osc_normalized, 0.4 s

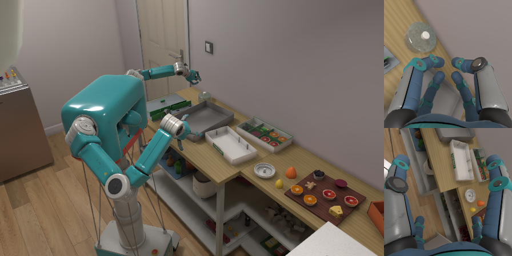R 425 -96 411, -4 77 -64, 100 3 -4, 126, tips 0 -73 123, 72 0 123, 0 72 123, -72 0 123. L 225 827 232, 40 67 -62, 18 60 78, 19, tips 0 16 123, 17 0 123, 0 -16 123, -17 0 123. Base. Camera 804 -1185 1172, -25 80 -54, 96 28 -3

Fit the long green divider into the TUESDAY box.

[0.000, 0.000, 0.000, 0.000, 0.000, 0.000, -1.00, 0.000, 0.000, 0.000, 0.000, 0.000, 0.000, 0.000, 0.000, 0.000, 0.000, 0.000, 0.000, -0.627, 0.097, -0.226, -0.304, 0.320, 0.533, 0.69, 0.000, 0.000, 0.000, 0.000, 0.000, 0.000, 0.000, 0.000, 0.000, 0.000, 0.000, 0.000, 0.000, 0.000, 0.000]
